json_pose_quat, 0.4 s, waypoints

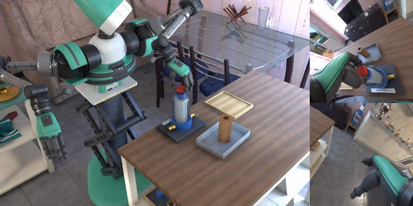R 369 -450 211, 0 1 -100, 97 -25 0, 96, tips 15 -12 123, 21 106 124, 4 106 125, -13 107 122, -28 104 102. L 420 123 230, -1 0 -100, -94 -33 0, 34, tips 16 -24 124, 21 -72 125, 3 -74 126, -13 -68 122, -27 -69 109. Base. Camera 1259 -701 968, -64 52 -57, 65 76 -5
{"right": {"position": [0.369, -0.450, 0.211], "rotation": [0.002, -0.789, -0.614, -0.003], "gripper": 0.096, "thumb": [0.015, -0.012, 0.123], "index": [0.021, 0.106, 0.124], "middle": [0.004, 0.106, 0.125], "ring": [-0.013, 0.107, 0.122], "little": [-0.028, 0.104, 0.102]}, "left": {"position": [0.420, 0.123, 0.230], "rotation": [0.000, 0.815, -0.579, -0.003], "gripper": 0.034, "thumb": [0.016, -0.024, 0.124], "index": [0.021, -0.072, 0.125], "middle": [0.003, -0.074, 0.126], "ring": [-0.013, -0.068, 0.122], "little": [-0.027, -0.069, 0.109]}, "base": [0.000, 0.000, 0.000]}

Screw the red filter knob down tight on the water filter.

{"right": {"position": [0.370, -0.449, 0.211]}, "left": {"position": [0.417, 0.124, 0.228], "rotation": [0.002, 0.529, -0.848, 0.000], "gripper": 0.019, "thumb": [0.014, -0.046, 0.117], "index": [0.021, -0.060, 0.122], "middle": [0.004, -0.064, 0.122]}}
